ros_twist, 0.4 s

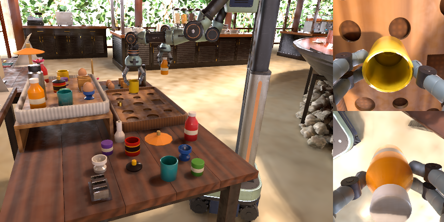R 493 -235 914, 1 0 -100, 90 -43 1, 47, tips 0 -32 145, 12 32 146, -12 32 146. L 581 236 896, 0 0 -100, -90 -43 0, 49, tips 0 33 145, 12 -32 146, -12 -33 147. Base. Camera 181 1519 1259, 15 -92 -37, -98 -17 3

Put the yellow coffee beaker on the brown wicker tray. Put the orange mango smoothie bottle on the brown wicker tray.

right_twist: {linear: {x: 0.001, y: -0.002, z: -0.001}, angular: {x: 0.00, y: 0.00, z: 0.00}}
right_gripper: {position: 0.032}
right_thumb: {thumb_x: 0.000, thumb_y: 0.000, thumb_z: 0.000}
right_index: {index_x: 0.000, index_y: 0.000, index_z: 0.000}
right_middle: {middle_x: 0.000, middle_y: 0.000, middle_z: 0.000}
left_twist: {linear: {x: 0.001, y: -0.002, z: 0.000}, angular: {x: 0.00, y: 0.00, z: 0.00}}
left_gripper: {position: 0.034}
left_thumb: {thumb_x: 0.000, thumb_y: 0.000, thumb_z: 0.000}
left_index: {index_x: 0.000, index_y: 0.000, index_z: 0.000}
left_middle: {middle_x: 0.000, middle_y: 0.000, middle_z: 0.000}
cmd_vel: {linear: {x: 0.020, y: -0.055}, angular: {z: -0.356}}
